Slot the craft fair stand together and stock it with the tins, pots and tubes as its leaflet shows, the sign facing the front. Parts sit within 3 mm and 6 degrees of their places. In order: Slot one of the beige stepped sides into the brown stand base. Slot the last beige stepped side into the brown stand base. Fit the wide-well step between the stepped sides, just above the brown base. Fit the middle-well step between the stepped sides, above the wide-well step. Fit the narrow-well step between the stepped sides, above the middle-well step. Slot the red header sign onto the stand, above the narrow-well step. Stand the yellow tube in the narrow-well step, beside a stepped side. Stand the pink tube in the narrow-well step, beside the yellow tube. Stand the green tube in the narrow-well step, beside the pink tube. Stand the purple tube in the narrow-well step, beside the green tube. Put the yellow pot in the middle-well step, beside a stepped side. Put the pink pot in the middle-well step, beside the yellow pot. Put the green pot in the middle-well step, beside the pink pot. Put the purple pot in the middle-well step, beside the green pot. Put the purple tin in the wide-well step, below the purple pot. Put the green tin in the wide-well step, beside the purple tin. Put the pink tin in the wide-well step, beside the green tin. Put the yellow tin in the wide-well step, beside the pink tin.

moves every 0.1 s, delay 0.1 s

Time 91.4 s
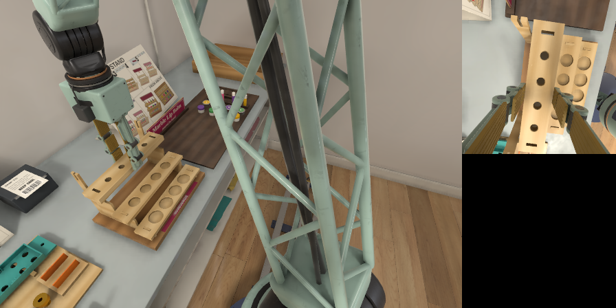C544 R424619367500600500593500462057e488452313 E462544

R500507501
R500507500
R500507500
R500508500
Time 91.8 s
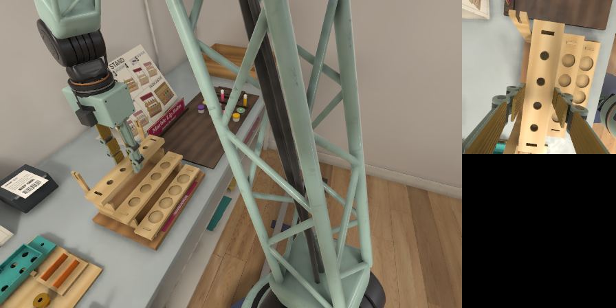C544 R424622368500600499593500462057e486453314 E462544

R500507500
R500505500
hold
hold
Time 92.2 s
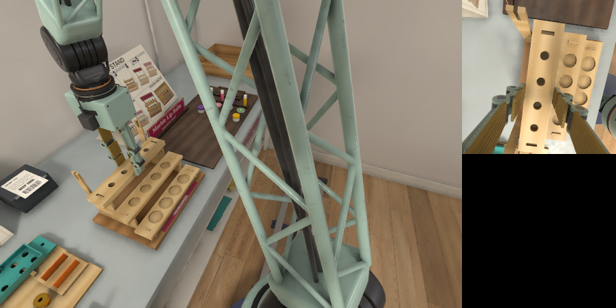C544 R424625368500600500593500462057e485453315 E462544

hold
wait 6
R500503500500500500510
hold
hold
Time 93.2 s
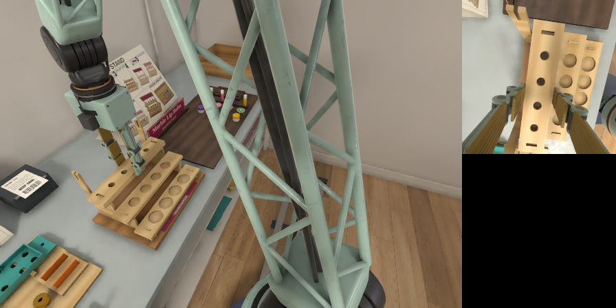C544 R424625368500600500593500462057e485453315 E462544

hold
R500498499
R500492500
R500484501
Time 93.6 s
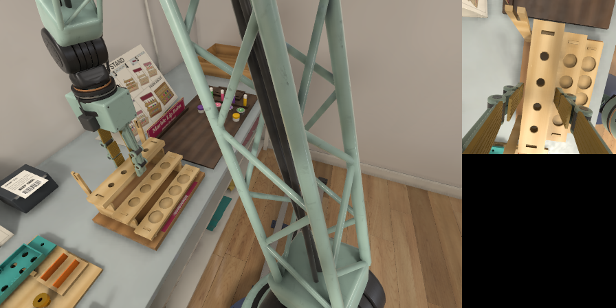C544 R424625368500600500593500462068e484454315 E462544

R501471503
R500461509
R502457520
R502461533
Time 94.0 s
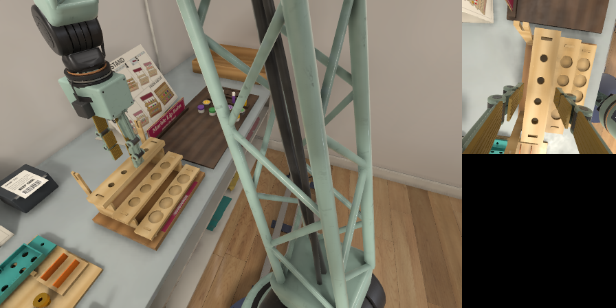C544 R424614369499600500593501462068e490450311 E462544

R504468544
R504477550500500499492
R504487554
R504493556501500499479
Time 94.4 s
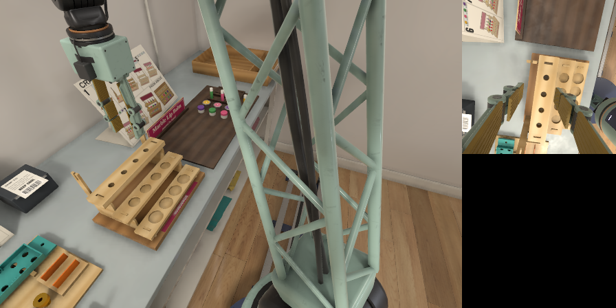C544 R425600385499600499593500462067e494450315 E462544

R505498557
R505503557501500499479
R505507557
R505510557502500500490
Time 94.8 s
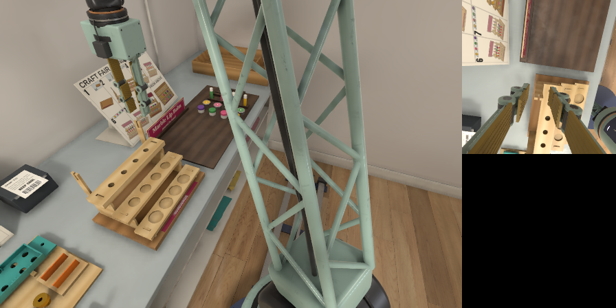C544 R427598408500600498593499462037e491456328 E462544

R505512556
R504516555
R504520554
R505523552
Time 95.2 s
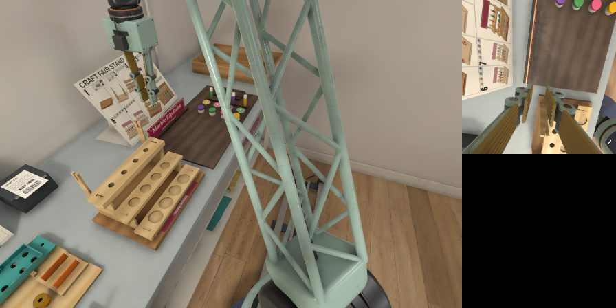C544 R429603430500600498593499463028e487465344 E462544

R505527550503499500500
R504532546
R503536537
R502535527
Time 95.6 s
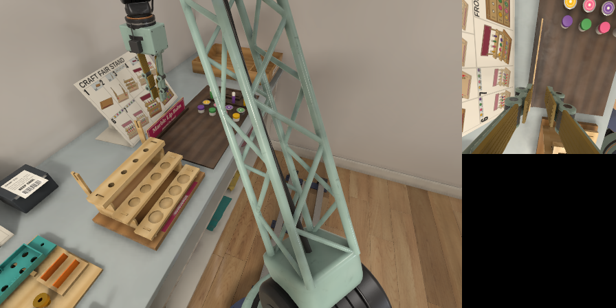C544 R430613451500600498593499463028e483476361 E462544

R502528516
R501518507
hold
hold
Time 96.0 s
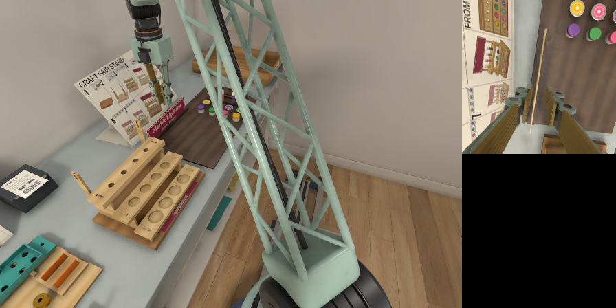C544 R431624458500600499593499463028e481483369 E462544

hold
hold
R499506501
R499511502500501500500
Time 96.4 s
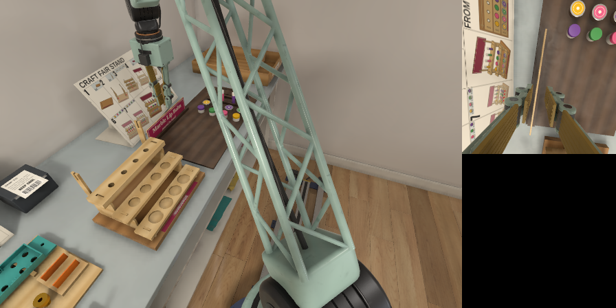C544 R431625458500600500593500463028e481483368 E462544

R498521504
R499526504
R499529503
R500527500
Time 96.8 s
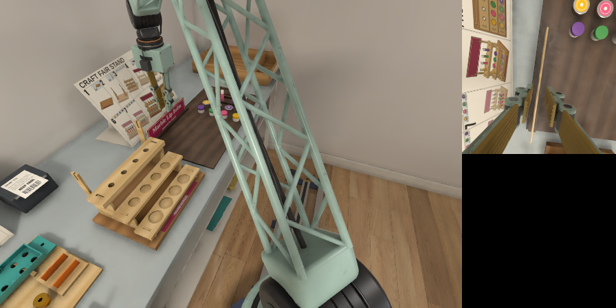C544 R431632460500600500593500462028e480486371 E462544

R500519500
R500513499
R500506500
hold
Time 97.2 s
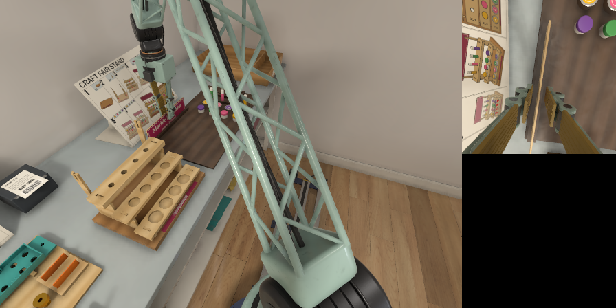C544 R431641460500600500593500462028e478490374 E462544

hold
R500499500500500500472
R500500500
hold
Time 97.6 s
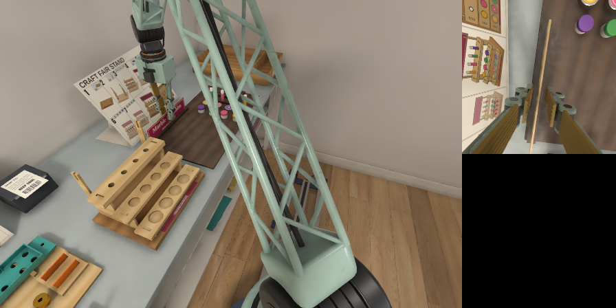C544 R431641460500600500593500462027e478490375 E462544

hold
hold
hold
hold
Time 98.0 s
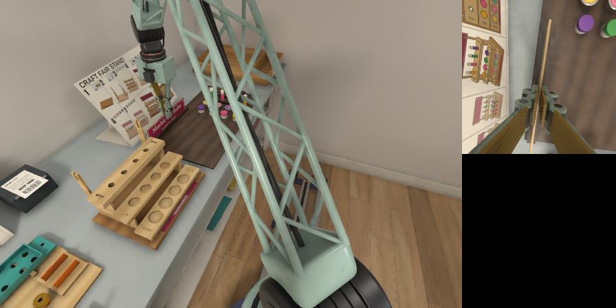C544 R431641460500600500593500462002e478490375 E462544

hold
R500494500
R500487499
R498479496
R495474492
R490468482
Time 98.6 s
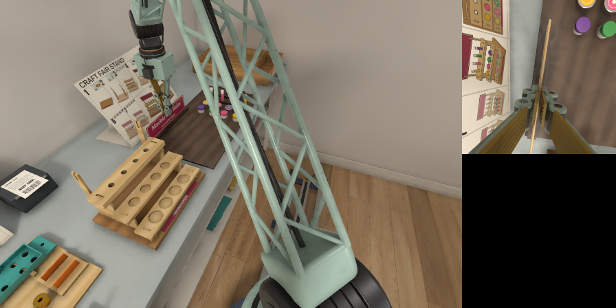C544 R430637459500600500593500462002e479488372 E462544

R485464471
R482465464
R482467460
R483469458
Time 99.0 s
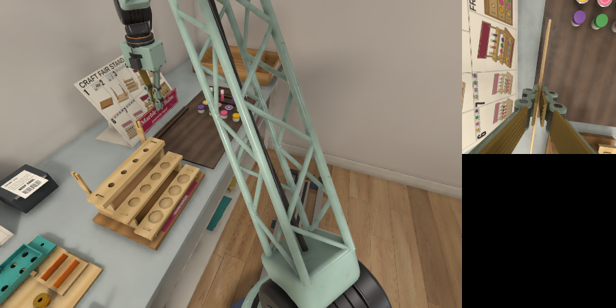C544 R425623449500600501593501462002e479478361 E462544

R485469456
R486470456
R488472455
R488473453
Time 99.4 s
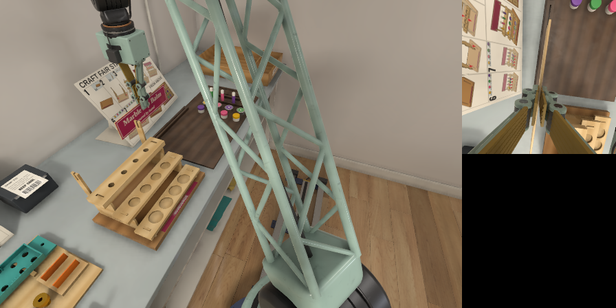C544 R418610431500600502593501462002e480468346 E462544

R490474452
R492474451
R494475451
R496477450
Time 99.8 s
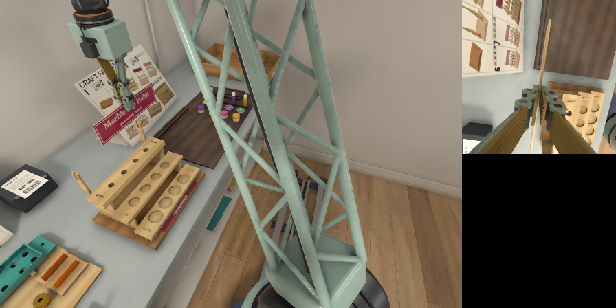C544 R414599411500600502593501462002e483460331 E462544

R497478449
R499480449
R501482449
R502487452
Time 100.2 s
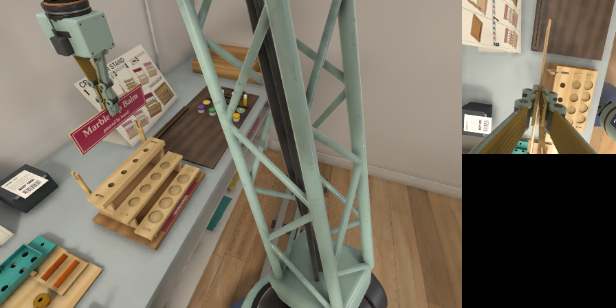C544 R413590390500600502593501462002e489452316 E462544

R502493457
R502501470
R502506483
R501506494
